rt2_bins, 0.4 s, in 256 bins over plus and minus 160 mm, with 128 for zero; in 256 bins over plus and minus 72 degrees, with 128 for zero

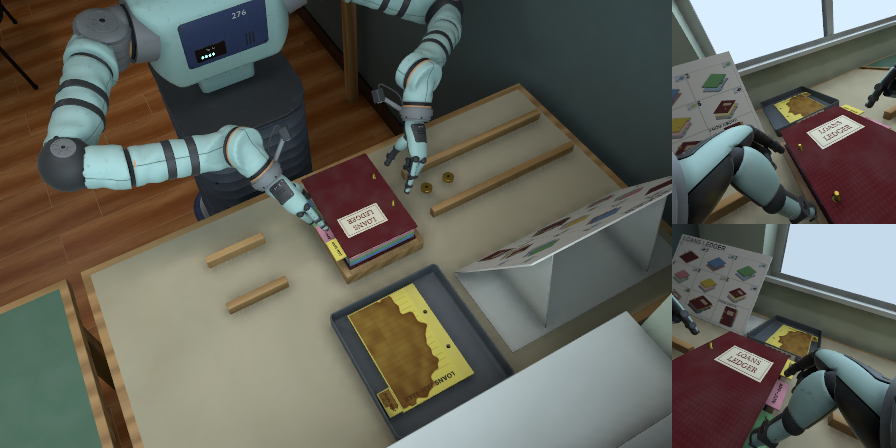R 510 6 885, 1 50 -87, 100 -3 0, 51, tips 13 -4 105, 12 82 106, 5 37 62. L 511 196 885, 0 -48 -88, -100 1 0, 47, tips 13 1 104, 13 -81 106, 5 -37 63. Base. Camera 1136 -219 1809, -52 22 -83, 46 89 -5

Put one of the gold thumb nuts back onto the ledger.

0 140 104 140 128 128 130 95 128 128 128 128 128 128 128 128 128 128 151 132 154 125 102 140 128 125 128 128 132 128 128 128 128 128 128 128
